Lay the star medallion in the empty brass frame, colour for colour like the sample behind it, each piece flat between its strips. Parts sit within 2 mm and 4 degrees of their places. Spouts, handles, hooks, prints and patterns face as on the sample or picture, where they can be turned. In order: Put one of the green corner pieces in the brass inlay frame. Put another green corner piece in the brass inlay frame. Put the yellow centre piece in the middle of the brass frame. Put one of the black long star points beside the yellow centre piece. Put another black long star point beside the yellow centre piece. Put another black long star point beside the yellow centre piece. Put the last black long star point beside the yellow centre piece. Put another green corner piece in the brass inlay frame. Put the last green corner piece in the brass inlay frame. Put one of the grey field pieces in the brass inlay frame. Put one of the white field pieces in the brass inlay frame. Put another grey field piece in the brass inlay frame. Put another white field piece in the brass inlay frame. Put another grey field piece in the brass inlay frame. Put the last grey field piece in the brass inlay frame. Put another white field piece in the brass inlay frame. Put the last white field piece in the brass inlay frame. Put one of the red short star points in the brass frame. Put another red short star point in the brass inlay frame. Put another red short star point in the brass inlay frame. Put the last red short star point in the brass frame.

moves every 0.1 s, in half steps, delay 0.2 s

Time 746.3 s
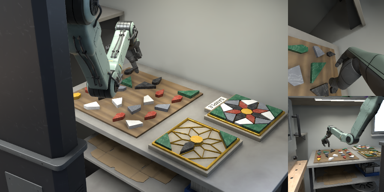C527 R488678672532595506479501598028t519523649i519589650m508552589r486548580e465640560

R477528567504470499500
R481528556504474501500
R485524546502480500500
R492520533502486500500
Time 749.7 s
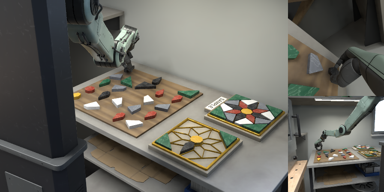C527 R480686694529594518447500585014t520533649i520581650m508553579r486549571e467625576

R528462446m500501498r500501497
R540476426500502502500
R547486413m500501499r500502499
R550496408498502500500
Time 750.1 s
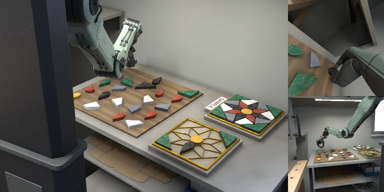C527 R485678684529594519447499585015t520533649i520581650m508554576r486550568e469635567

R548500407
R548502407
R550502408
R550502408
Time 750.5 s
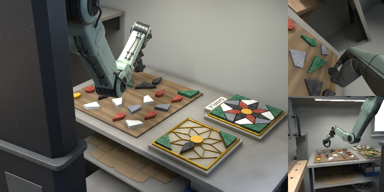C527 R496678663529594519448499585015t520533649i520581650m508554576r486552568e471645551

R550502406498502500500
R548502407
R548502407
R550502408
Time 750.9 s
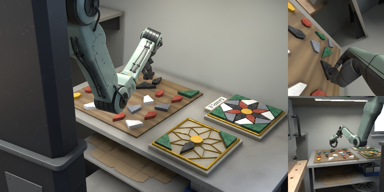C527 R508678640529594519449499586015t520533649i520581650m508554576r486552568e472652537

R550502408
R550502408498502500500
R550502408
R548502407
